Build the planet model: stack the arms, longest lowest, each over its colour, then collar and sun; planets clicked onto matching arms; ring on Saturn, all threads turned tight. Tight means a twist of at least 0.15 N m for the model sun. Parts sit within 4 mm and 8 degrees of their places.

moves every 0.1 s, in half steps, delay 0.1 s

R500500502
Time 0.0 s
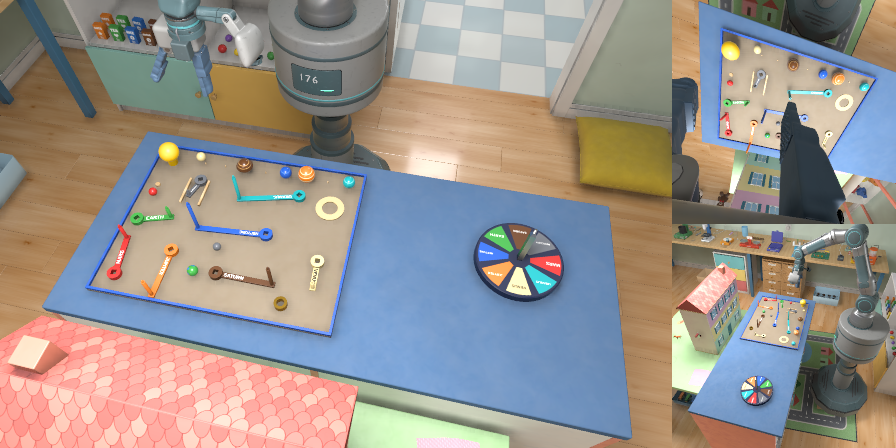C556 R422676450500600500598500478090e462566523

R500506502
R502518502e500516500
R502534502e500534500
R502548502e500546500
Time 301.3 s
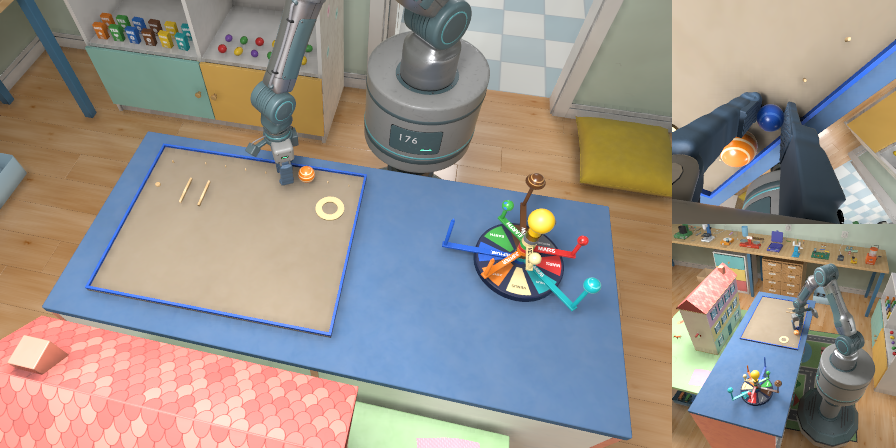C556 R455752459498600507470493595029e496608484

R499452498
R506424493
R518416489
R545428474
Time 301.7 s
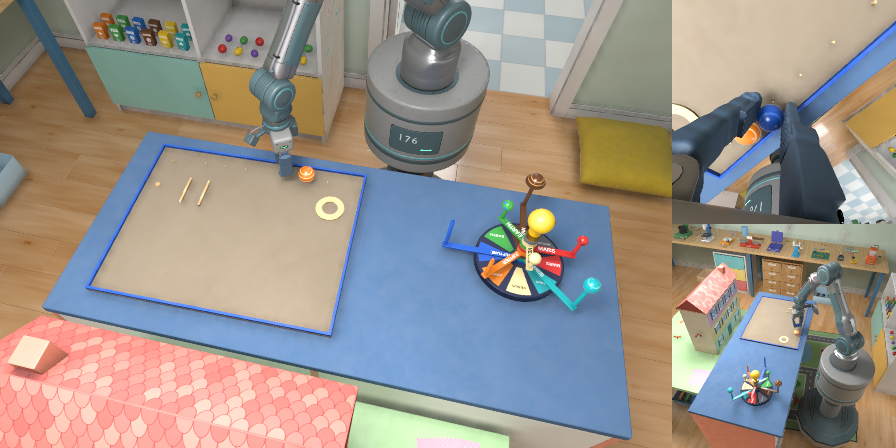C556 R456740458497600506470493595029e501602487

R570448461
R588470451
R593482448
R593488447
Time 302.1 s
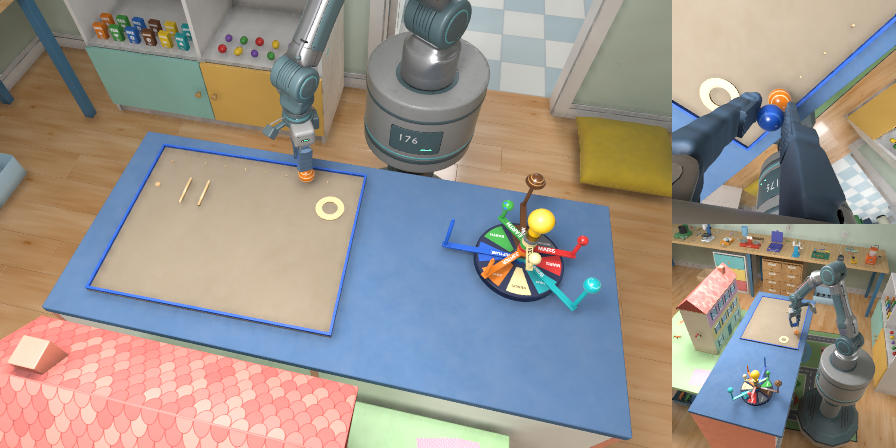C556 R471730450497600507470492595029e514594489

R595488447
R595488447
R595490447
R596488445
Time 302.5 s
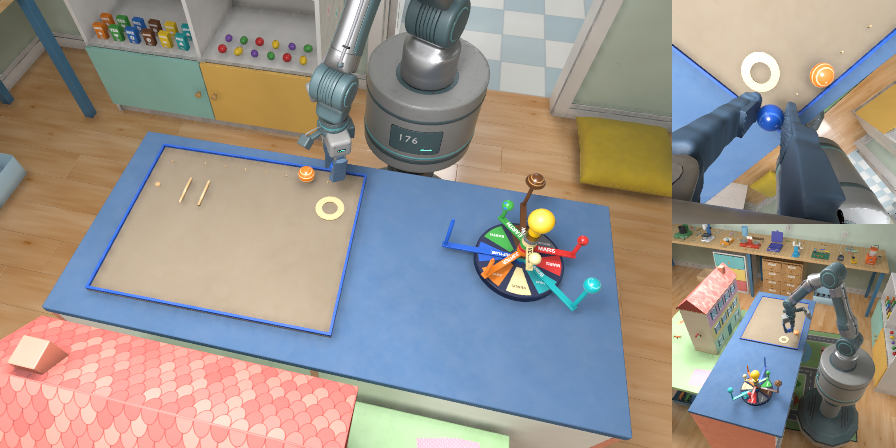C556 R490726440497600507470492595029e525591487

R596488445
R596488445
R595488447
R594488445
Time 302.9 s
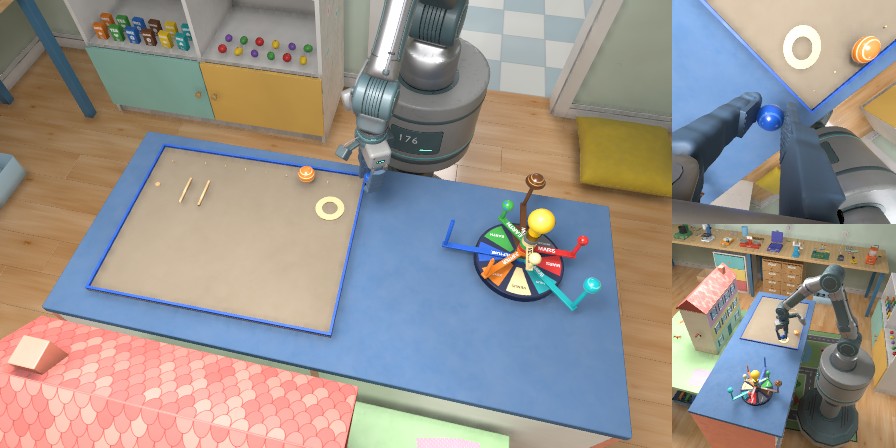C556 R510723429497600507470492595029e535590485

R594488445
R596490445
R595488447
R596488445
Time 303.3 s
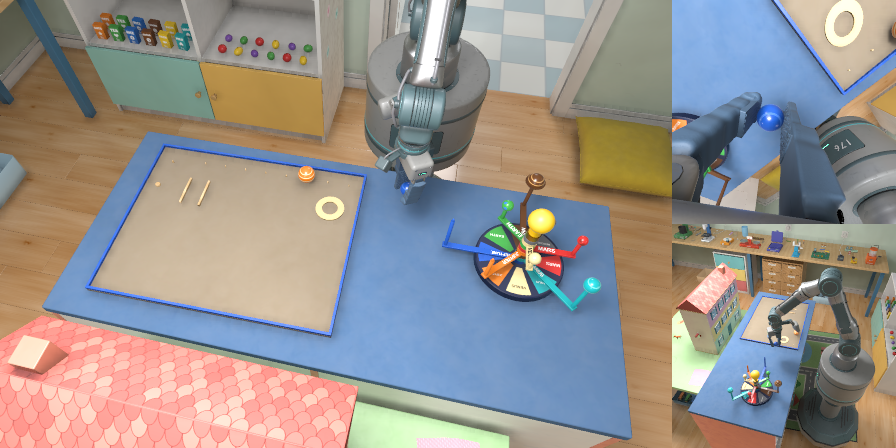C556 R530720419497600507470493595029e543590481

R593488447
R588494449
R578498455
R557508465
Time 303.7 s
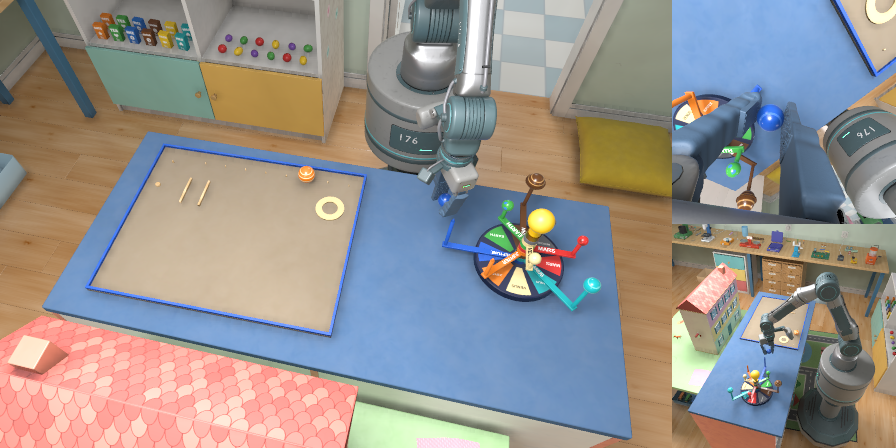C556 R549717409497600507470493595029e550592477

R536514477
R516514488
hold
hold
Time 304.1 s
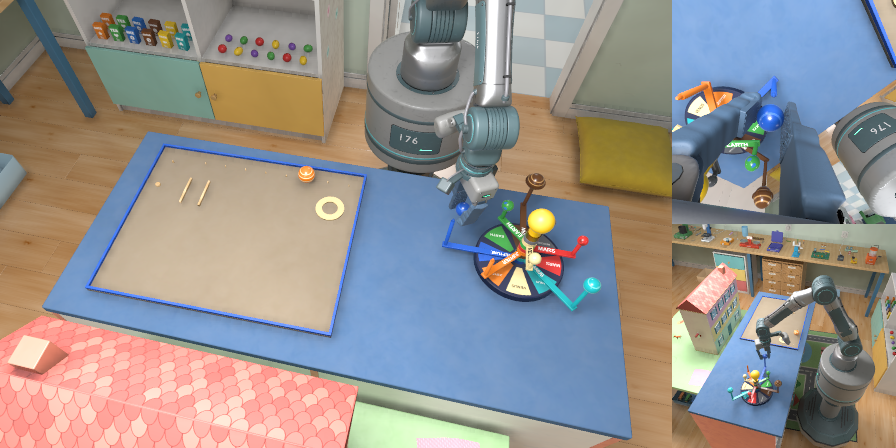C556 R556719405498600506470493595029e554594473

hold
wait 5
R483508493
R472514489502500499500
R474518490
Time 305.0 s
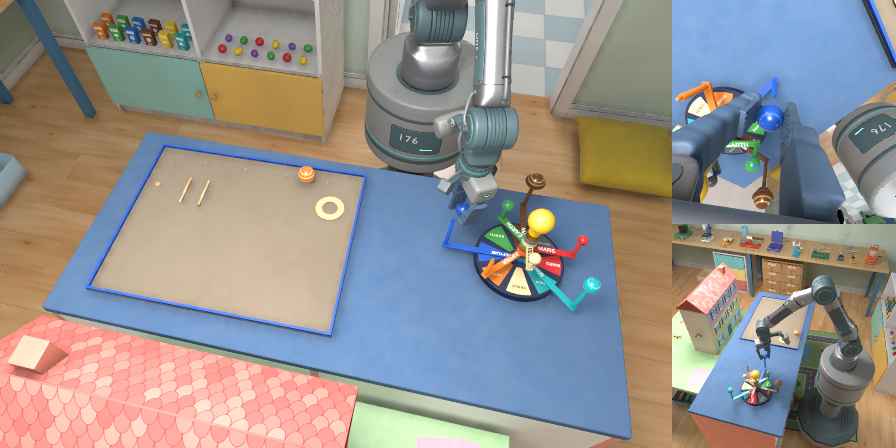C556 R555719404498600506470493595029e554594473

R485518493
R495518496499500502500
R498518499
hold
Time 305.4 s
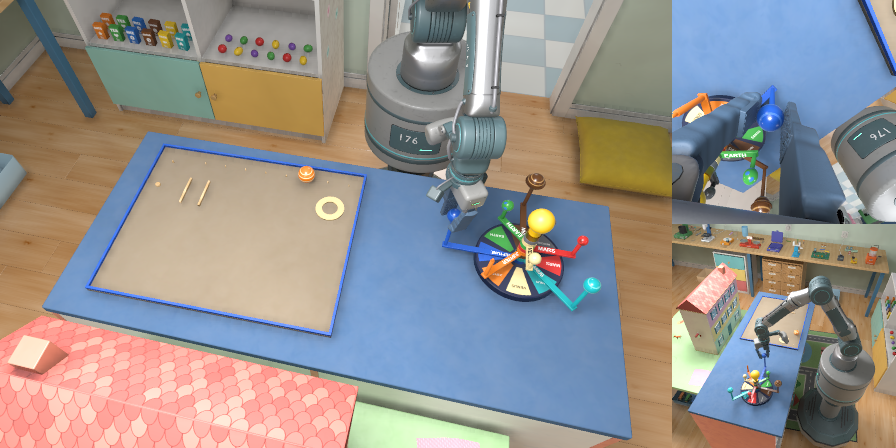C556 R552722403498600508470492595029e552596470

hold
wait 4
R499508498
R498514499
R500518500
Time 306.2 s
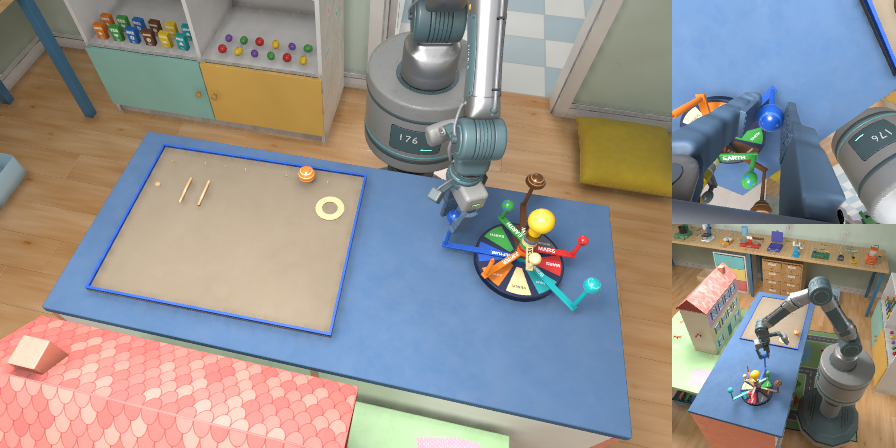C556 R552723403498600507470493595029e552597469

R500522500
R500526500
R500530500
R502532501
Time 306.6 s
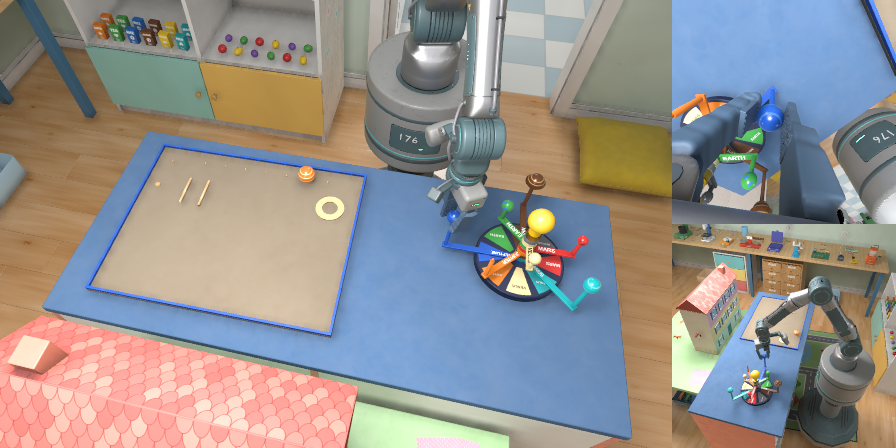C556 R552724403498600506470493595029e552597469

R499504498500500500500
R497504497502500501500
hold
R498504499
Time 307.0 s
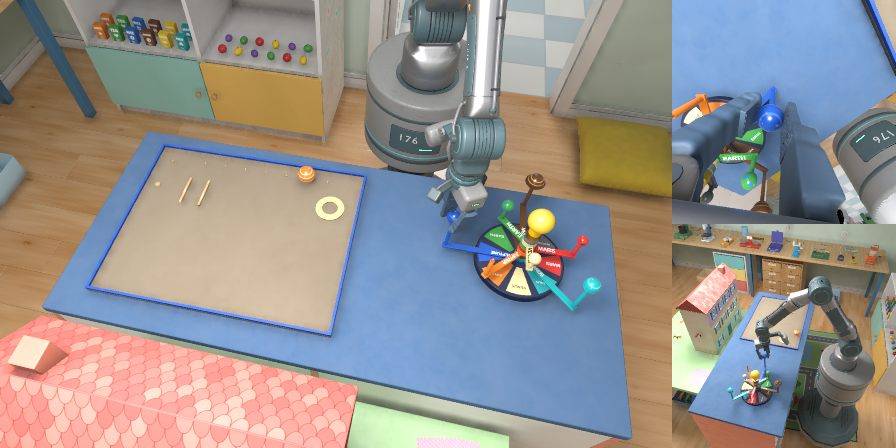C556 R552724403498600506470494595029e552597469

hold
hold
R498500499
R498498499504500501500
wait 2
R498500499
R498504499502500499511
hold
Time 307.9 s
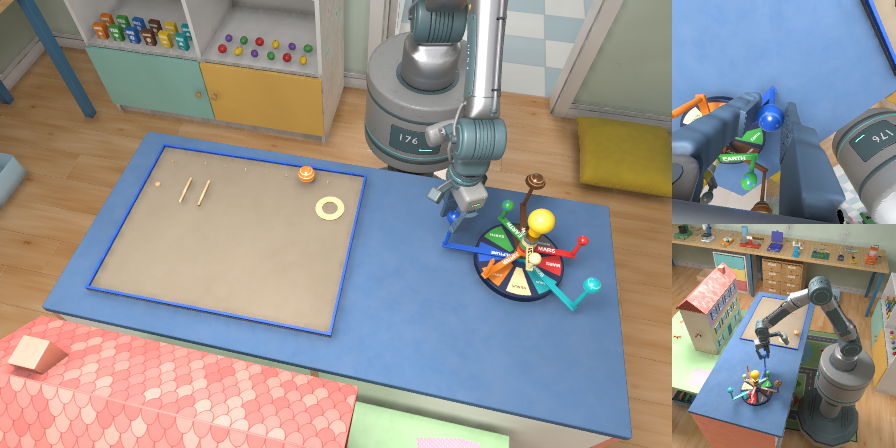C556 R552724403498600506470493595029e552597469

hold
hold
hold
R498500499
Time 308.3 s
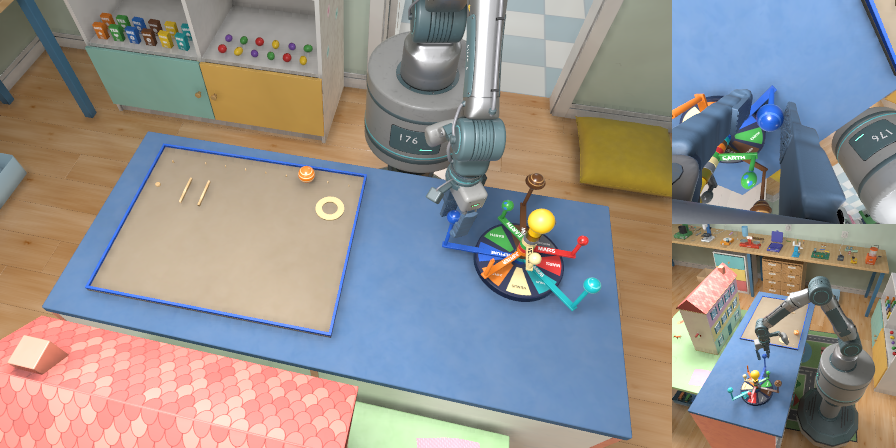C556 R552724403498600507470493595040e552597469

R497496503
hold
hold
hold
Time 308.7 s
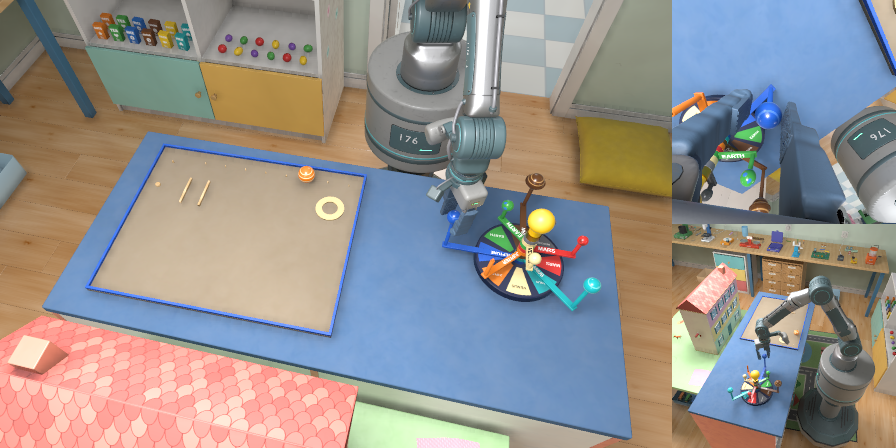C556 R552723404498600507470492595040e552596470

R494480500500502500500
R488456505500506500500
R468444518500522500500
R446456531500538500503
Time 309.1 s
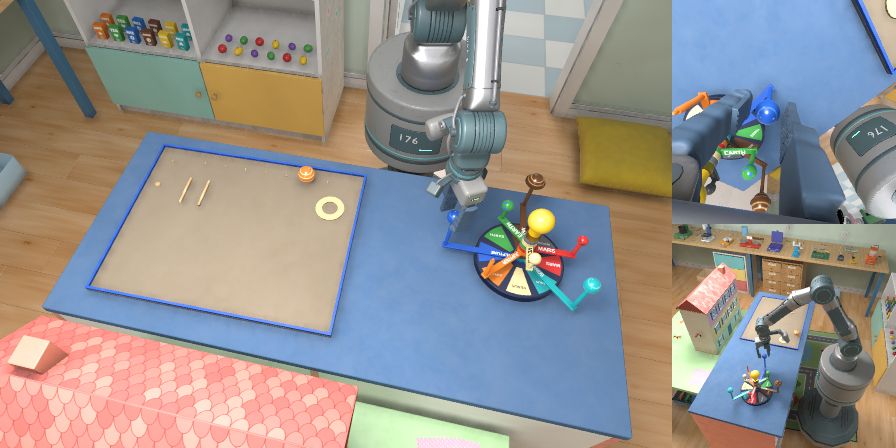C556 R551718404498600507472493596040e552594473

R429486543498552500500
R420514549498556500500
R417532550500560502500
R419536549500560502500
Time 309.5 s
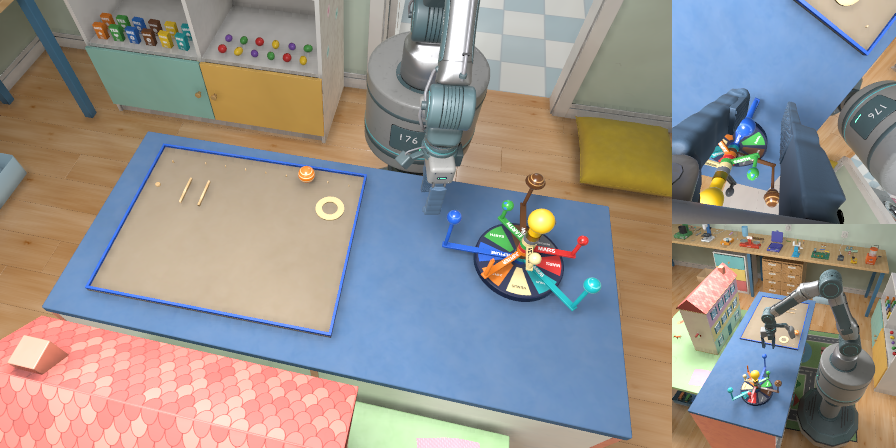C556 R538714413501600506504494600043e546590481

R419538550498558502500
R417538552499558502503
R417538552499558503500
R418538550499558503504
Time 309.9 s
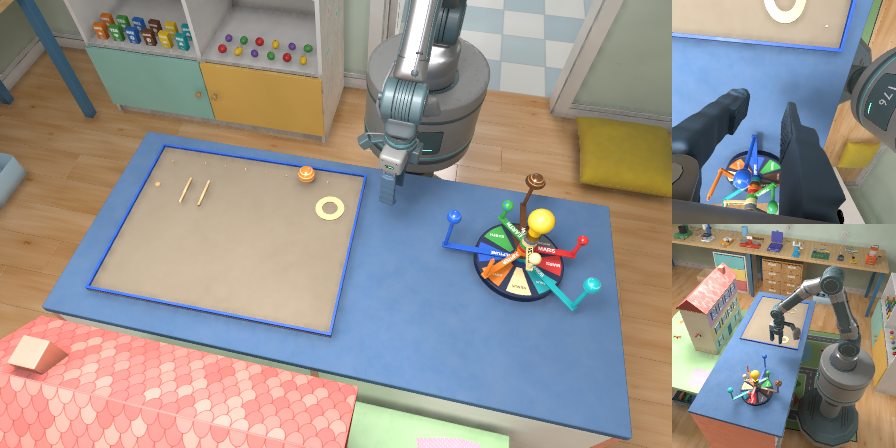C556 R520721425503600504550495587046e537590485

R418538550499558503500
R417536550500560503500
R417536550500560503500
R418538550500558503500
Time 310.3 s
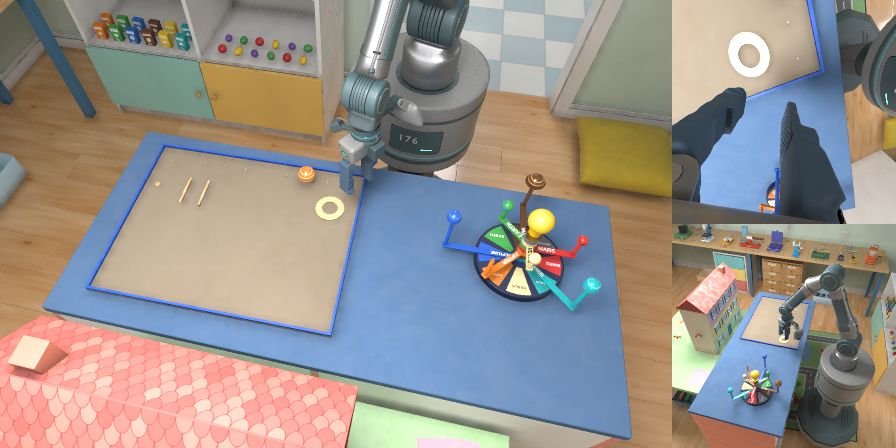C556 R505728434503600502578497563047e531591485

R417538550500558504500
R418536549500558504503
R423534546500554504500
R432532541501548502500
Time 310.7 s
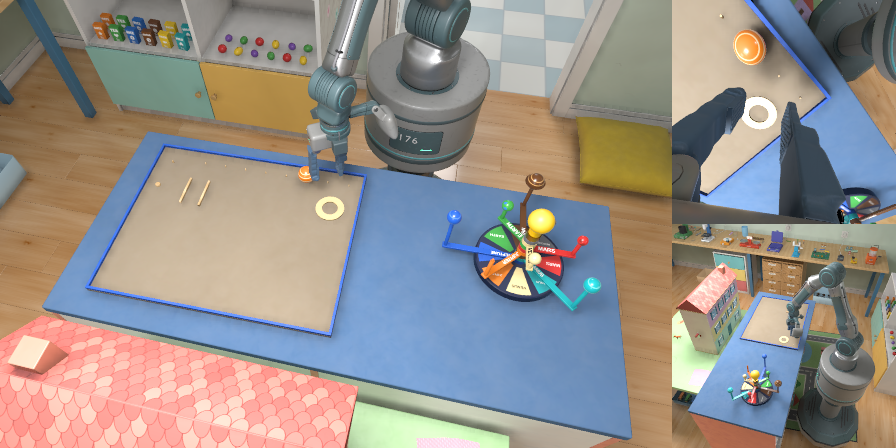C556 R489735445502600500597498525047e521593486

R447524530502536502500
R463518519502524502500
R480510510502512502500
R490506502
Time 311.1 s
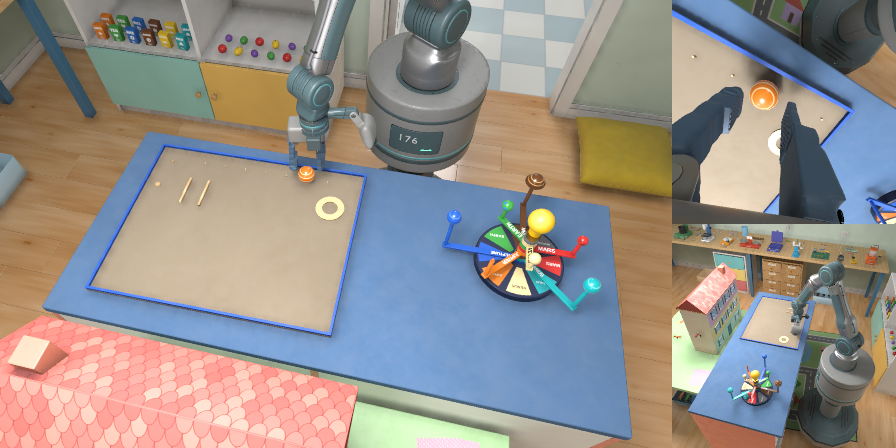C556 R478739452501600500600499498050e513596487

hold
R498504498
hold
hold
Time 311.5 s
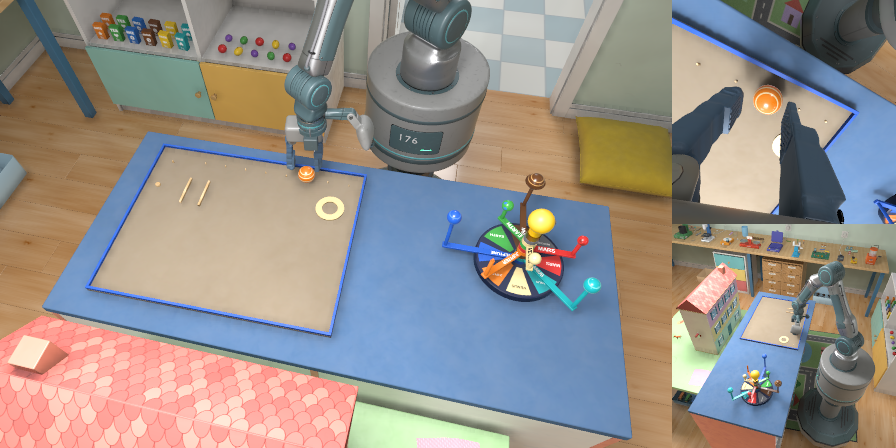C556 R477740452500600501600500496050e513596487

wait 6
R498522498
R498542498
R496554498500502500500
R496550498
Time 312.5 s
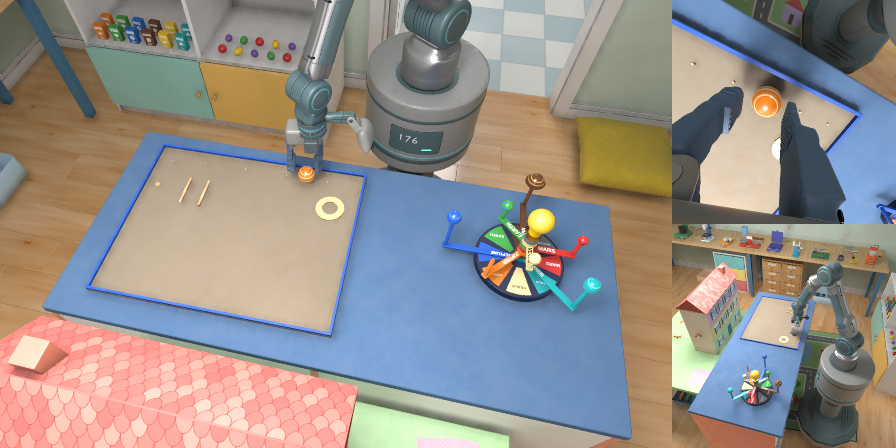C556 R477743452500600501600500496050e511598485

R496542500
R496530500
R494518498
R496508498
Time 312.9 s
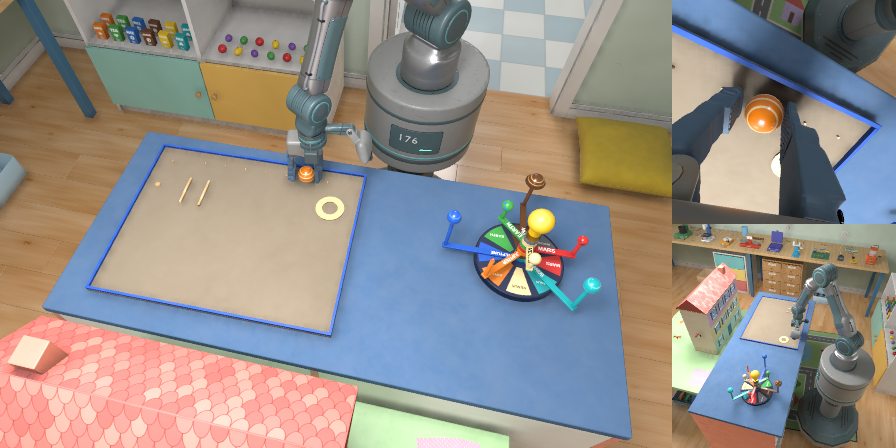C556 R476752452500600501600500495050e506603481

hold
R500504500500500500484
hold
hold
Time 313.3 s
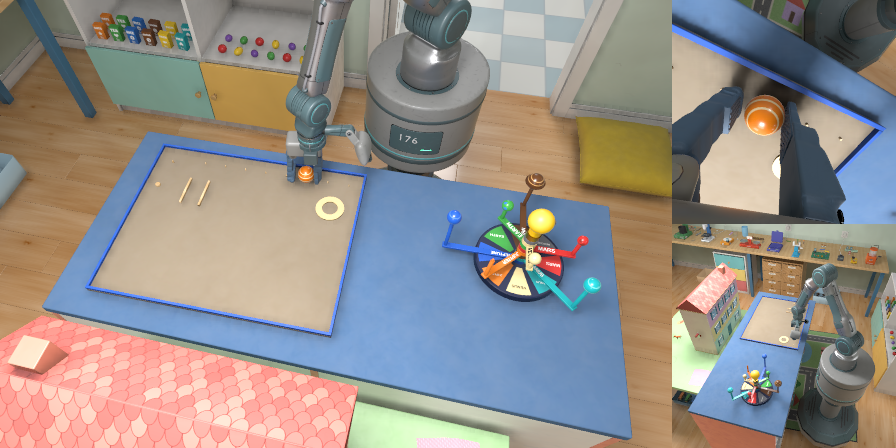C556 R476752452500600500600500495050e505603480

R498504498
hold
R498504498500500500491
hold
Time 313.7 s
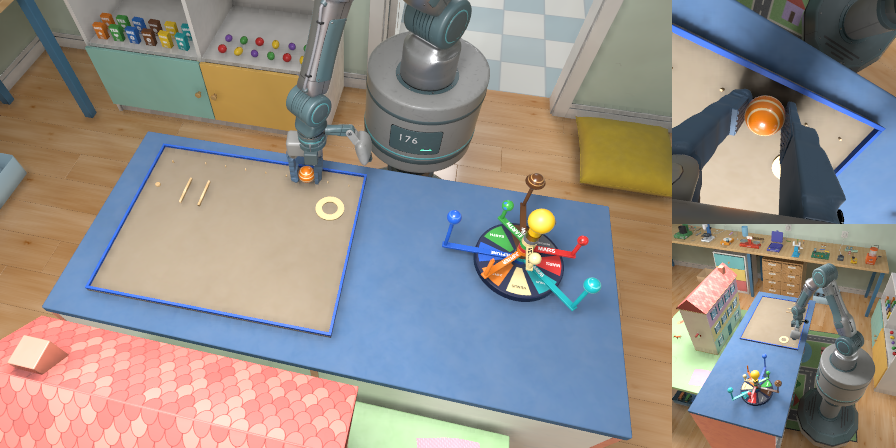C556 R476752452500600500600500495040e505603480

hold
hold
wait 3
R498478498
R502450496
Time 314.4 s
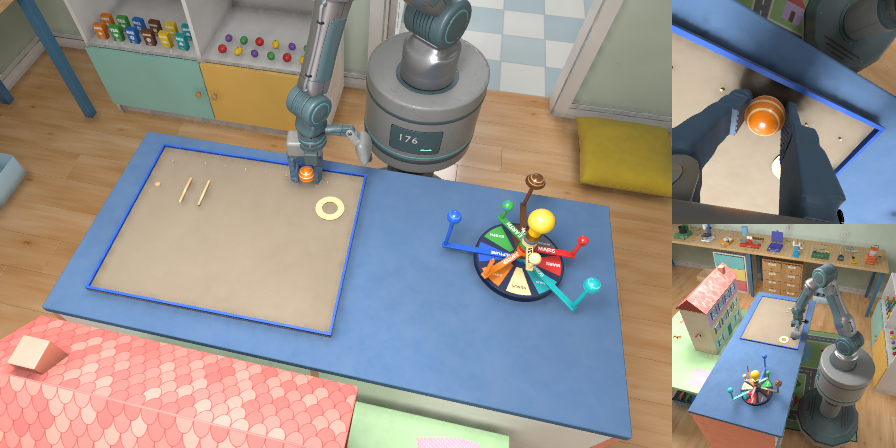C556 R476752452500600500600500495040e505603480

R521430481
R542430464
R563444445
R577460434
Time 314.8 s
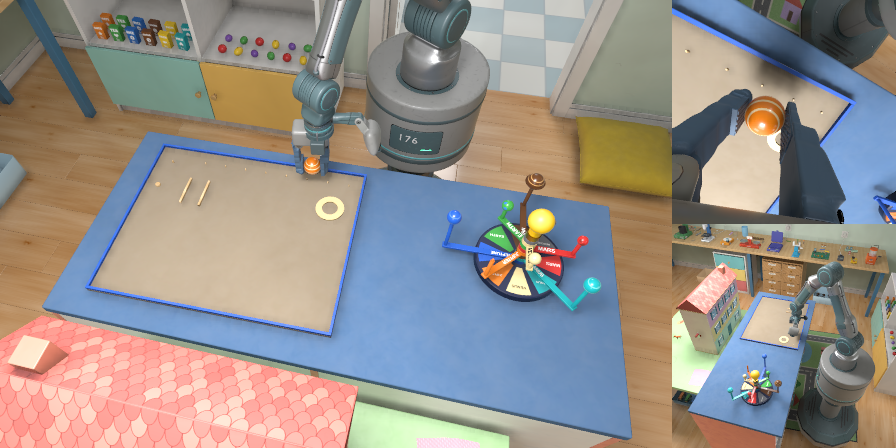C556 R482738447499600500600501495040e515596485

R584470428
R585472428
R585474428
R585474428
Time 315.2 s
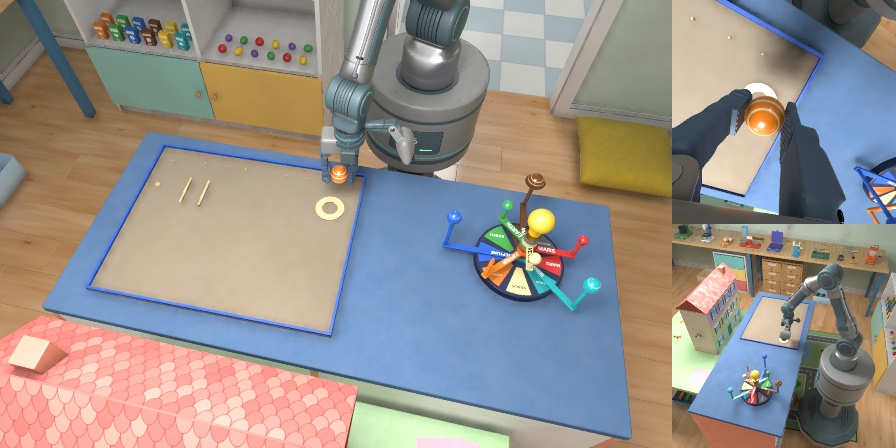C556 R499731433499600501600501495040e527592483

R586474426
R586474426
R584474426
R584474426
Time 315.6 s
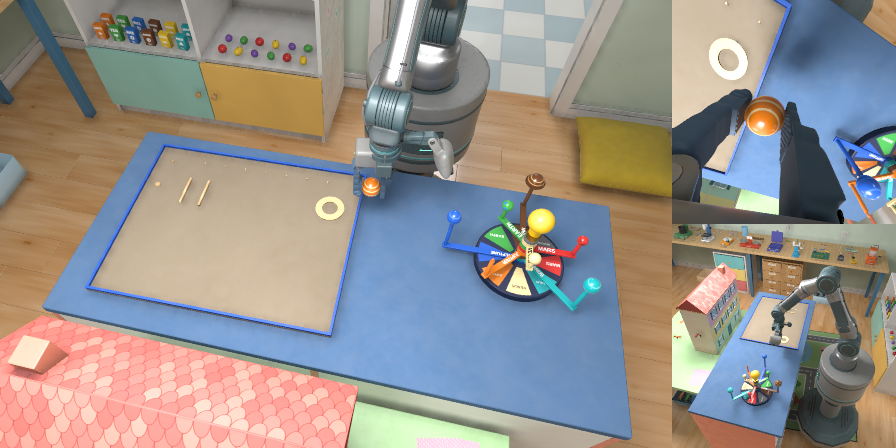C556 R518724418499600501600501495040e536592480

R584474426
R586474426
R586474426
R584474426
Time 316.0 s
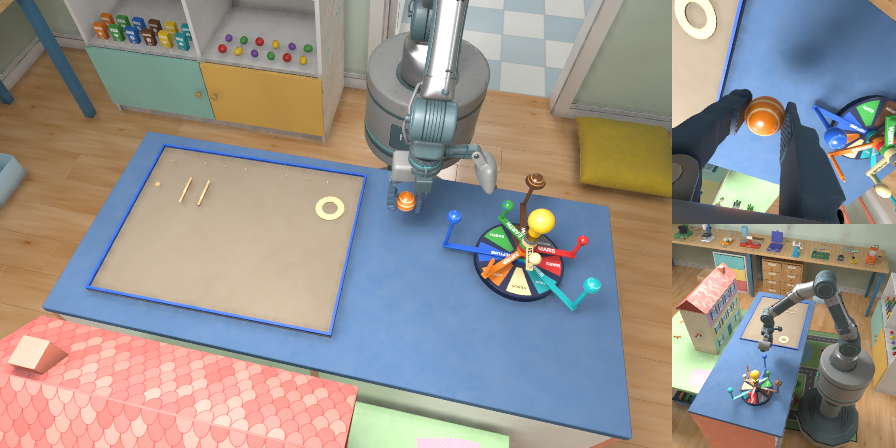C556 R536718404499600501600501495040e544593476

R584474426
R584474426
R585474428
R585474428500498500500
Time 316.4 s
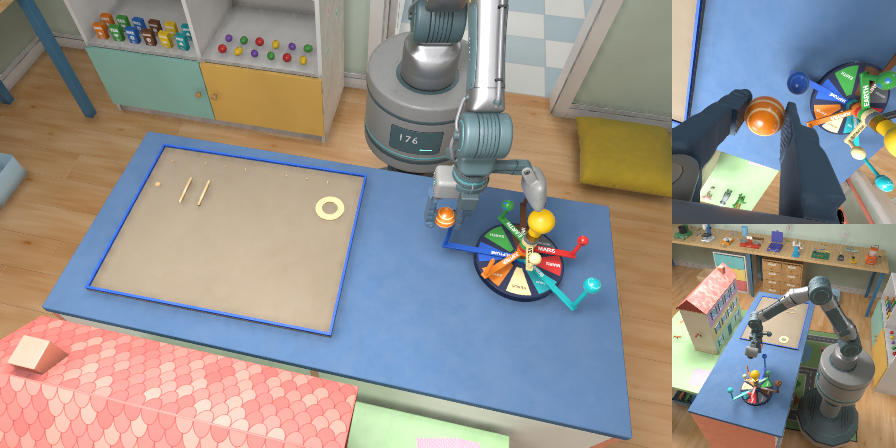C556 R554712389500600501600500495040e551597469

R587480428
R583490428
R568522439498500498500
R550552454
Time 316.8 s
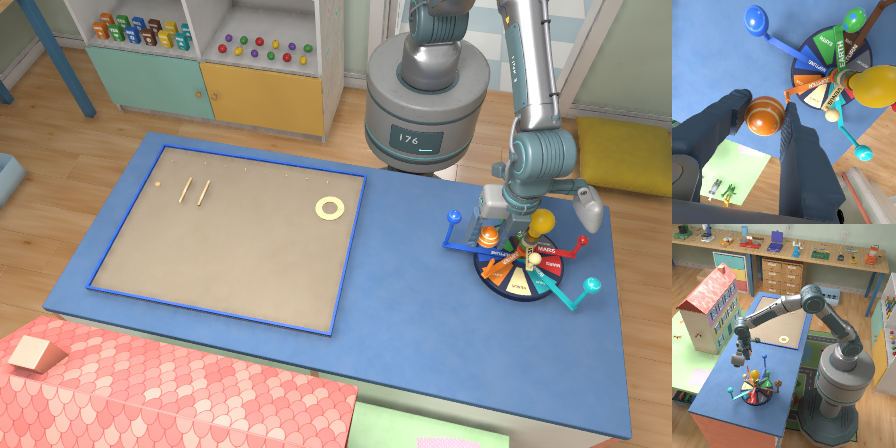C556 R571708375499600501600501496040e559603460

R527562475
R508550490
R498530498
hold
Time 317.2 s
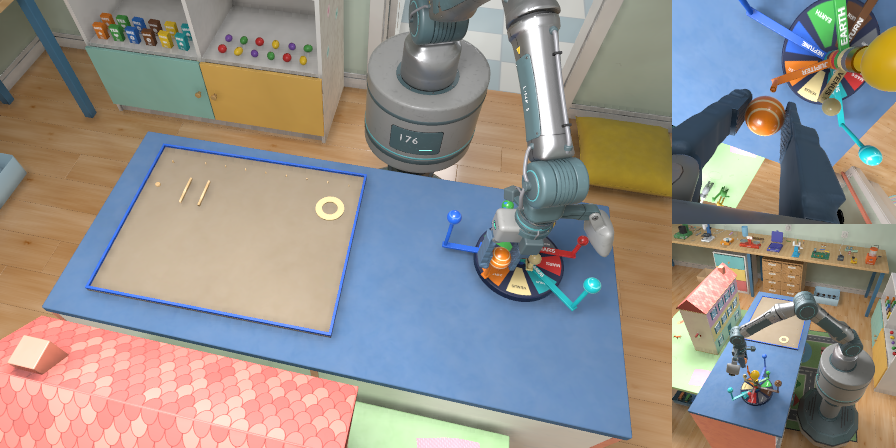C556 R577719370500600500600500496040e563610453

hold
hold
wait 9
R499506514498500500500
R497512526
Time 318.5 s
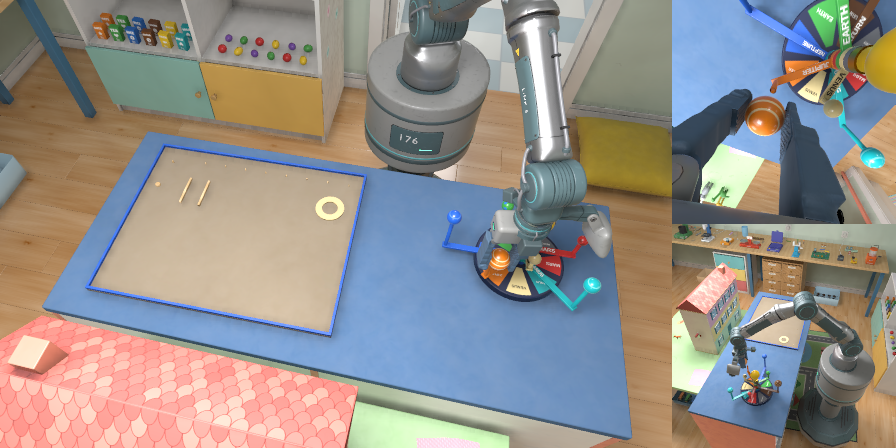C556 R577719370500600500600500496040e563611453

R499514524496500500500
R499518512
R498518504
R498518500
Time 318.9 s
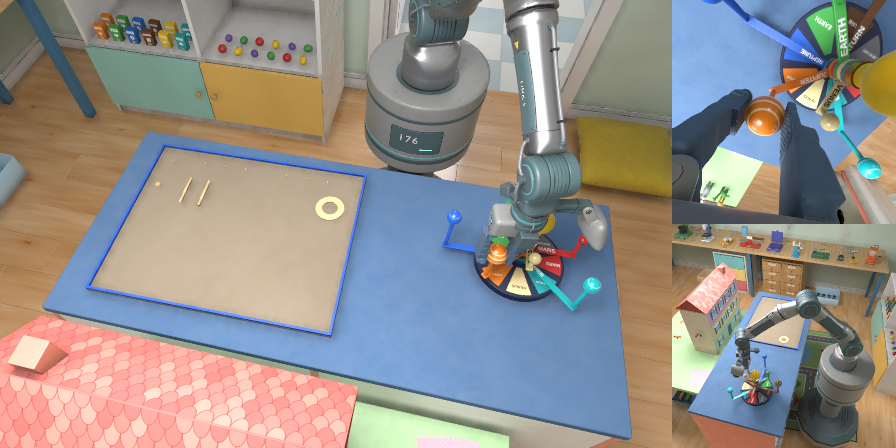C556 R577721374500600498600500496040e563608455

R498512498
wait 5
R498508500
R498512500
R498518500
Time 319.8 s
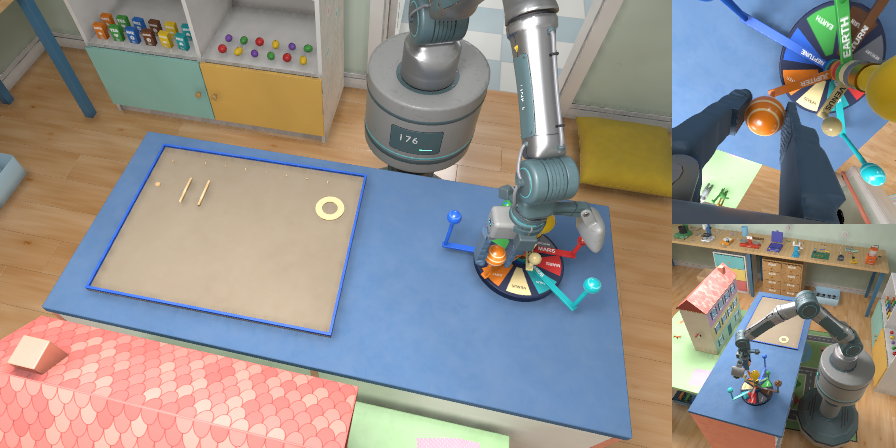C556 R577723375499600498600500496040e563609455

R496522500
R496526502
R496528502
R496532502
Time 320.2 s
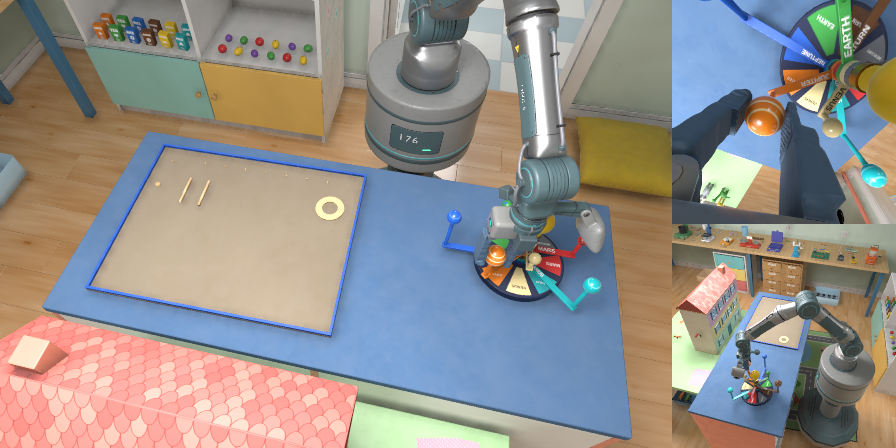C556 R577724375499600497600501496040e564609455

R496536502
R496542504
R498504498
hold
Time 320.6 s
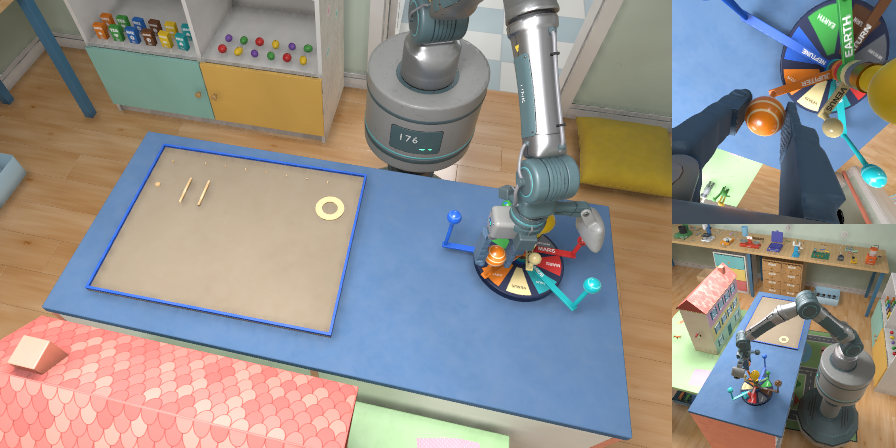C556 R577724375498600497600502496040e564609455

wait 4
R498500498
R498498498
hold
hold
hold
R498502498500500498512
hold
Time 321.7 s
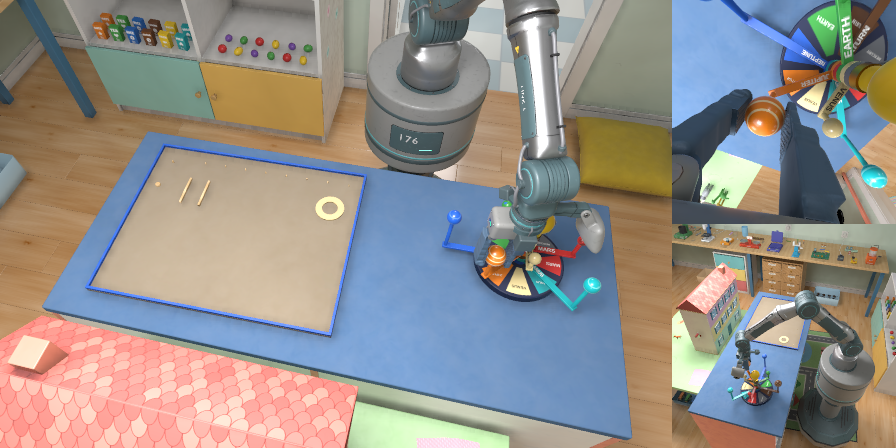C556 R577724375499600498600501496040e564609455

hold
hold
R496502500500500498500
R498498500
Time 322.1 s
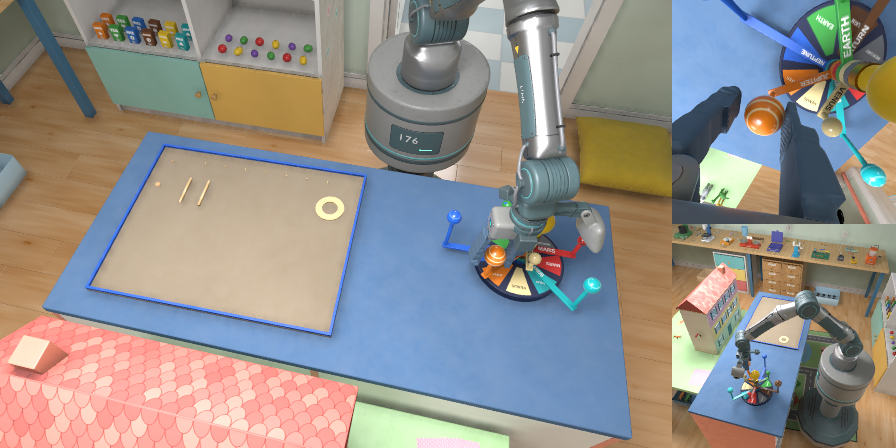C556 R577724375499600498600501496052e563609455

R500496500
R502496498
hold
hold
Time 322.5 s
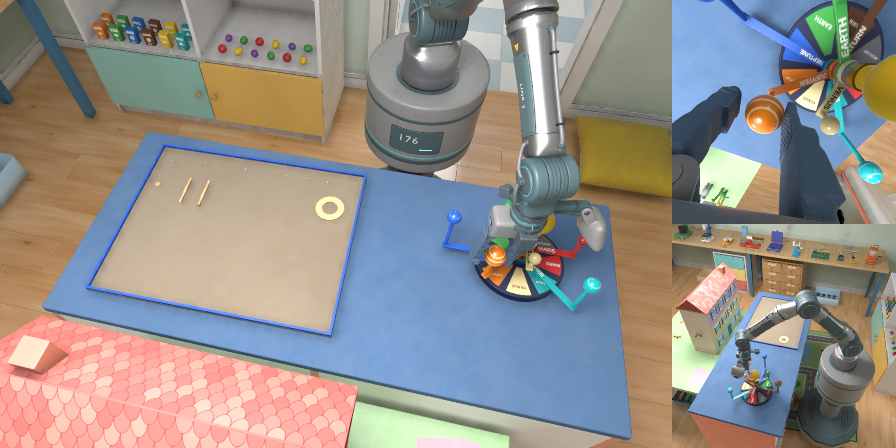C556 R577723375500600498600500496052e563608455

hold
R498478500
R494450502500502500500
R482422509500512500500
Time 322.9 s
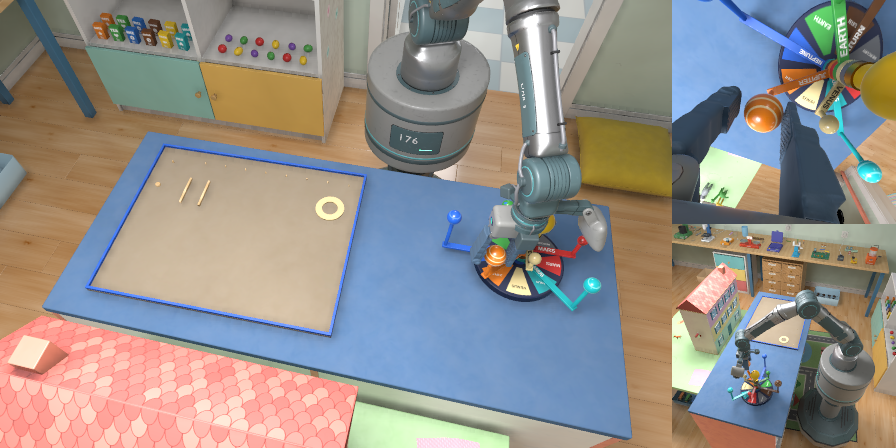C556 R577721375500600498600500496052e563608456

R465422518502524500505
R442450530502540500500
R425492542502554500509
R414524548502560500500
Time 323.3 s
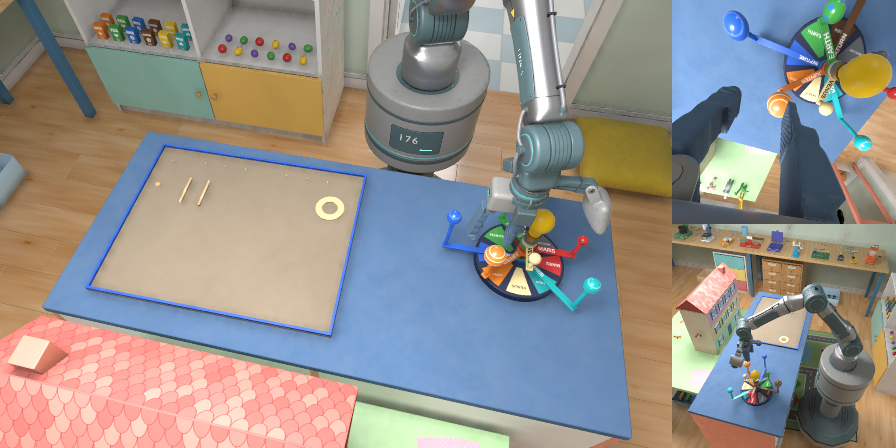C556 R571707378500600498598500480057e560601464

R413536551502562499503
R415540549502562499500
R416540550501562502504
R415540550501562502500
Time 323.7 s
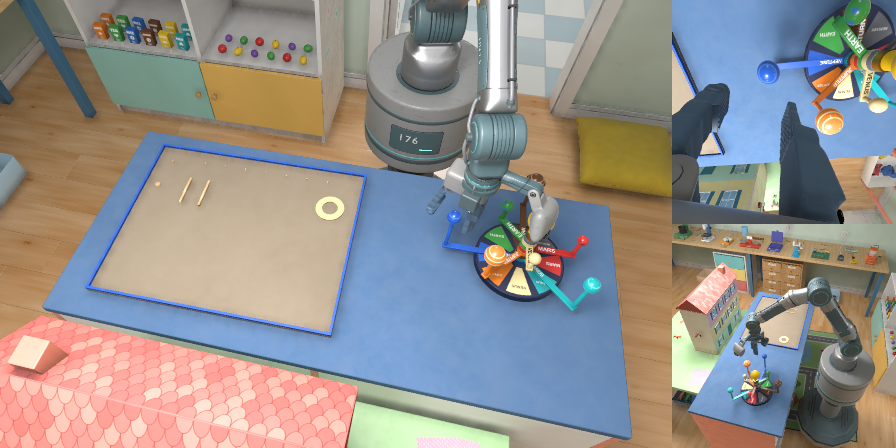C556 R552713390500600499576499435068e551596470

R415540550501562501504
R415540549502562501500
R415542549502560501503
R415540548502560501500
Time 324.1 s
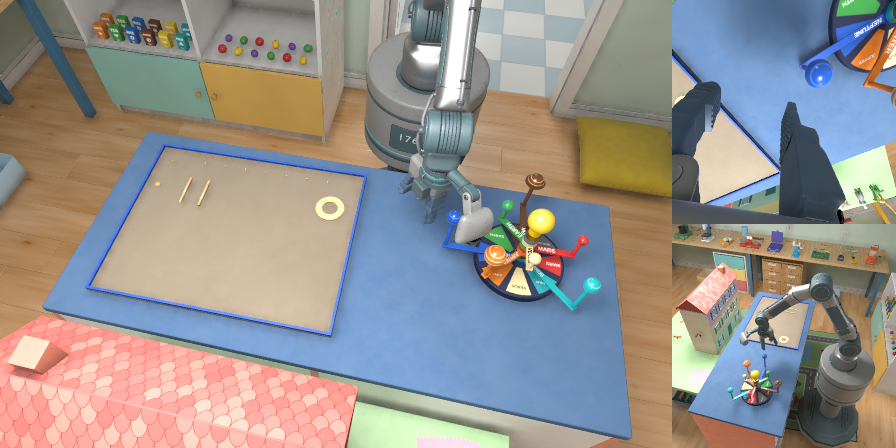C556 R537720399500600500546500411072e545595472

R415540549502562501504
R415540550502562501500
R416542551502560500503
R415540550500560502500
